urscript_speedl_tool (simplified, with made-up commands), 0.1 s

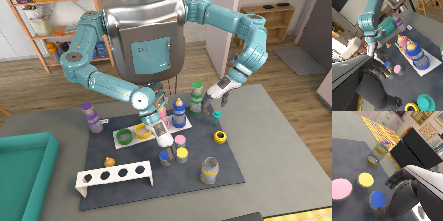R -33 652 416, 0 100 0, 50 0 -86, 62, tips 15 8 124, 21 85 126, 4 85 125. L 156 553 538, 0 100 0, 91 0 41, 61, tips 15 -9 124, 21 -84 126, 4 -84 125. Base. Camera 734, -3 72 69, 100 5 0

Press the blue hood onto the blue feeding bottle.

right: speedl(in_tool([-0.001, 0.002, 0.027, 0.00, 0.00, 0.00]), a=5)
right: rq_move(90)
right: set_thumb([0.000, 0.000, 0.000])
right: set_index([0.000, 0.000, 0.000])
right: set_middle([0.000, 0.000, 0.000])
left: speedl(in_tool([0.000, 0.000, 0.000, 0.00, 0.00, 0.00]), a=5)
left: rq_move(94)
left: set_thumb([0.000, 0.000, 0.000])
left: set_index([0.000, 0.000, 0.000])
left: set_middle([0.000, 0.000, 0.000])
set_base([0.000, 0.000, 0.00])
